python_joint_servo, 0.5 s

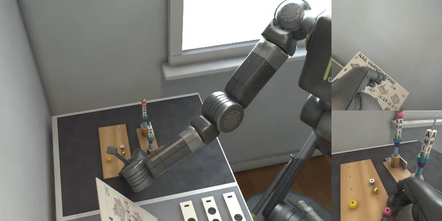R joints 47 3 18 29 -54 -97 165, 481 -449 8, 17 -52 -84, -95 -31 0, 14, tips 17 27 106, 17 67 108, 6 44 74, -10 40 66, -21 39 60. L joints 31 29 -10 105 83 -56 51, 511 106 386, -5 -98 -17, -100 5 1, 96, tips 15 12 123, 21 -106 124, 4 -106 125, -13 -107 122, -28 -104 102. Torso joints 355. Base. Camera 944 234 1088, -48 -51 -71, -73 69 0
right.servo_j([0.814, 0.057, 0.314, 0.512, -0.945, -1.690, 2.878])
right.gripper.move(0.014)
right.move_thumb(0.017, 0.027, 0.106)
right.move_index(0.017, 0.067, 0.108)
right.move_middle(0.006, 0.044, 0.074)
right.move_ring(-0.010, 0.040, 0.066)
right.move_little(-0.021, 0.039, 0.060)
left.servo_j([0.546, 0.514, -0.182, 1.829, 1.446, -0.980, 0.888])
left.gripper.move(0.096)
left.move_thumb(0.015, 0.012, 0.123)
left.move_index(0.021, -0.106, 0.124)
left.move_middle(0.004, -0.106, 0.125)
left.move_ring(-0.013, -0.107, 0.122)
left.move_little(-0.028, -0.104, 0.102)
torso.move(0.355)
base.move(0.000, 0.000, 0.000)

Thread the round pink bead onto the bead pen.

right.gripper.move(0.009)
right.move_thumb(0.017, 0.027, 0.107)
right.move_index(0.019, 0.058, 0.108)
right.move_ring(-0.010, 0.040, 0.067)
right.move_little(-0.021, 0.039, 0.059)
